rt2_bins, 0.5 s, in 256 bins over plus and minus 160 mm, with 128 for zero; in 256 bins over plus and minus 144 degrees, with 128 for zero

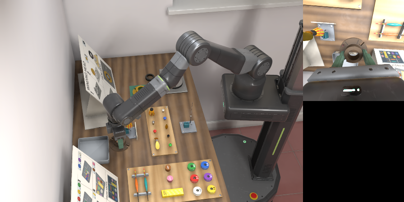R 654 334 123, -1 0 -100, -32 95 0, 56. Camera 466 1254 1341, 4 -69 -72, -100 -5 0

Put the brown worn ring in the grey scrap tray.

0 211 114 97 128 128 123 149
